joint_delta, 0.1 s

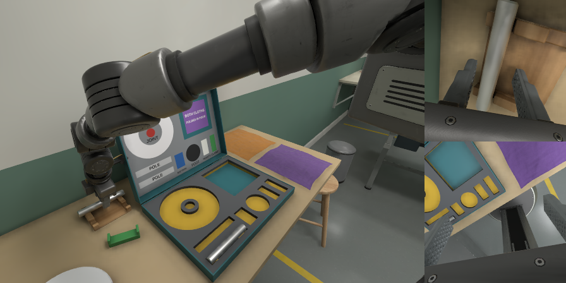R joints 140 -11 -129 99 -32 41 -156, 455 36 460, 0 0 -100, 0 -100 0, 110. L joints 52 56 -85 46 -36 0 11, 531 665 46, 32 12 -94, -88 -34 -34, 44. Torso joints 901. Base. Camera -101 573 546, 80 -39 -47, -43 -90 2

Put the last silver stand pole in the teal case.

L500497499494501502499500
